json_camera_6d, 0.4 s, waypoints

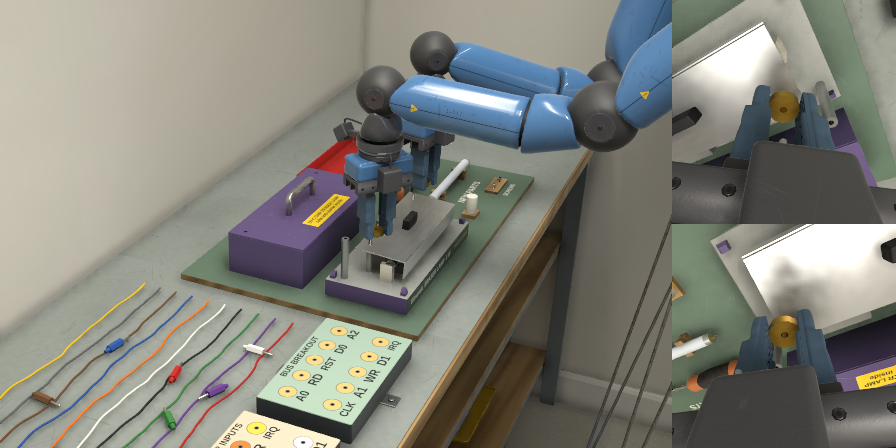R 151 -77 1820, -3 89 45, -62 34 -71, 22. L 62 5 1644, -2 89 45, -90 18 -40, 23. Base. Camera 873, 2 -89 -45
{"right": {"position": [0.151, -0.077, 1.820], "rotation": [0.784, 0.299, -0.545, -0.621, 0.335, -0.709], "gripper": 0.022}, "left": {"position": [0.062, 0.005, 1.644], "rotation": [0.444, 0.412, -0.796, -0.896, 0.184, -0.404], "gripper": 0.023}, "base": [0.000, 0.000, 0.000]}

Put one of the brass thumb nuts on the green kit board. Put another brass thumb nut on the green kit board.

{"right": {"position": [0.234, -0.060, 1.855], "rotation": [0.858, 0.252, -0.447, -0.512, 0.376, -0.772], "gripper": 0.000}, "left": {"position": [0.106, 0.063, 1.585], "rotation": [0.738, 0.316, -0.596, -0.675, 0.322, -0.664], "gripper": 0.000}, "base": [0.000, 0.000, 0.000]}
